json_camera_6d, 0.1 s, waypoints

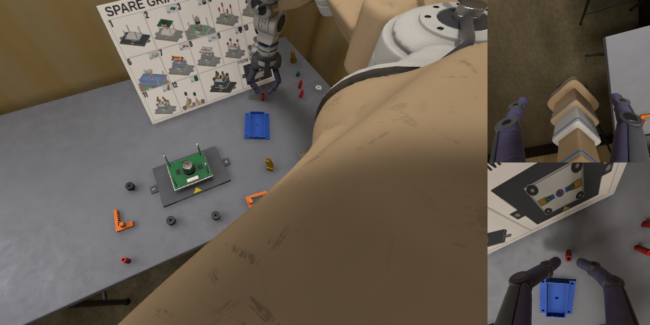R 68 -251 803, 0 50 86, 100 -1 0, 24, tips 0 -21 146, 0 20 147. L -460 392 237, 0 50 86, -22 -84 49, 126, tips 0 75 146, 0 -74 147. Base. Head -54 60. Camera 619, 0 -50 -87
{"right": {"position": [0.068, -0.251, 0.803], "rotation": [-0.006, -0.863, 0.505, 1.000, -0.006, 0.001], "gripper": 0.024, "thumb": [0.000, -0.021, 0.146], "index": [0.000, 0.020, 0.147]}, "left": {"position": [-0.460, 0.392, 0.237], "rotation": [-0.974, 0.193, -0.115, -0.225, -0.842, 0.490], "gripper": 0.126, "thumb": [0.000, 0.075, 0.146], "index": [0.000, -0.074, 0.147]}, "base": [0.000, 0.000, 0.000], "head": [-0.943, 1.046]}

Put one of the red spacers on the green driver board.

{"right": {"position": [0.068, -0.244, 0.815], "rotation": [-0.008, -0.864, 0.503, 1.000, -0.006, 0.006], "gripper": 0.024, "thumb": [0.000, -0.021, 0.146], "index": [0.000, 0.020, 0.147]}, "left": {"position": [-0.460, 0.391, 0.237], "rotation": [-0.976, 0.186, -0.111, -0.216, -0.845, 0.489], "gripper": 0.126, "thumb": [0.000, 0.075, 0.146], "index": [0.000, -0.074, 0.147]}, "base": [0.001, 0.000, 0.001], "head": [-0.940, 1.045]}
